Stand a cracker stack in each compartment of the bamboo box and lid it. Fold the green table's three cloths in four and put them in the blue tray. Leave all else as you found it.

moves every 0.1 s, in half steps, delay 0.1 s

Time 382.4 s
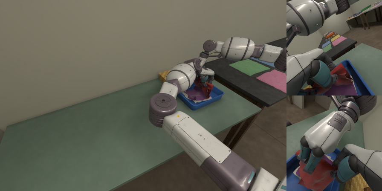C540 R598658480520597509412522459000t522548652i529568654m505568654e706598433 L610657459520597510412522458001t523450650i530428654m506429654e514609352

R469520485504500493500 L469522485503502492500e470532476
R471524486504500493500 L468524487503500492500
R471524486504500493500 L473524487503500492500
R473526487503500495500 L473526487504500493500
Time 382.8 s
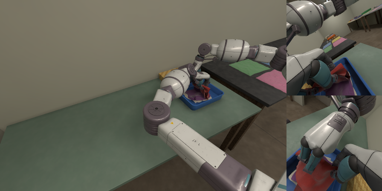C540 R592663477525596512413528459000t522548652i529568654m505568653e700598434 L604662456525596512413528459001t523450650i530428654m506428654e508615347

R471526486503500495500 L474528485503500495500
R473528487503500495500 L474528488502500494500
R476528489503500495500 L476528489502500494500
R479528491e476500504 L478530490e485522483
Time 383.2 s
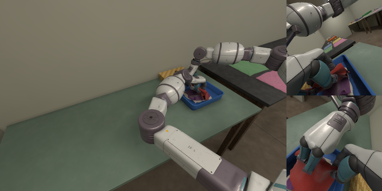C540 R587668475529595514414533460000t522548652i529568654m505568653e694598436 L598667454530594514415533460001t523450650i530429654m506429654e503623342

R482528491501500498500 L484528492501500498500
R487522494 L487522494
R493516496 L492516495
R497508498 L497508498
